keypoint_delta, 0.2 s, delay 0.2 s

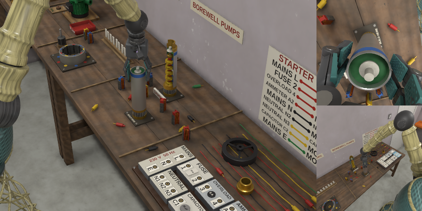R -86 1035 1610, 0 100 -1, -99 0 10, 67. Base. Camera 1248, 0 59 80, 100 1 0

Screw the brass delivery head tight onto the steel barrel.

R500493500508501498493500502 B500500500
